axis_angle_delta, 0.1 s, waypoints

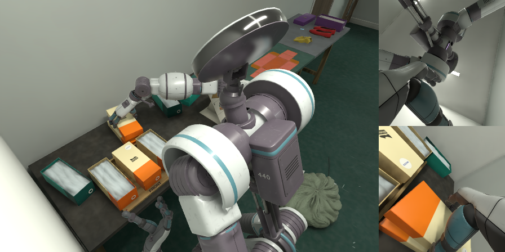R 811 -18 113, 34 -7 -94, 18 98 -1, 105, tips 25 -2 155, 30 124 153, 5 123 154. L 215 306 305, 56 15 82, 60 61 -52, 119, tips 21 14 152, 30 -130 154, 6 -130 154. Base. Camera -184 508 1100, 49 -52 -70, -73 -69 0

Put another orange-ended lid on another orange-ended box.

right position: -0.9 0.8 2.8; rotation: 0.68 -0.16 0.71 0.6; gripper: 9.1; thumb: 0.0 1.4 0.2; index: 0.0 -0.8 0.2; middle: 0.0 -0.7 0.0
left position: 0.1 0.0 0.0; rotation: -0.77 0.55 -0.34 0.4; thumb: 0.0 0.0 0.0; index: 0.0 0.0 0.0; middle: 0.0 0.0 0.0
base: 0.0 0.0 0.0
